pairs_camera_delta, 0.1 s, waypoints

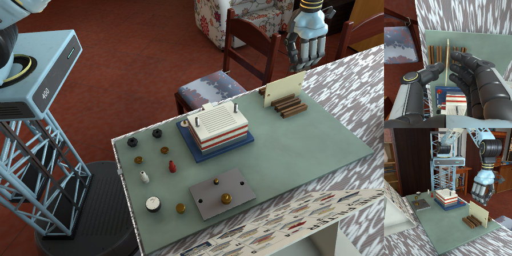R 356 -224 893, 9 68 73, 38 65 -66, 10, tips 0 -20 174, 30 14 177, 0 14 177, -30 14 177. Base. Camera 709, -9 -68 -73

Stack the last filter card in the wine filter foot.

position x=+1 y=+7 z=+7 rotation rx=-0.5 ry=+0.8 rz=-0.1 grip=+3 thumb thumb_x=+0 thumb_y=+0 thumb_z=+2 index index_x=+0 index_y=+3 index_z=+2 middle middle_x=+0 middle_y=+2 middle_z=+1 ring ring_x=+0 ring_y=+3 ring_z=+2 | base forward=+1 left=+0 turn_left=+0.0
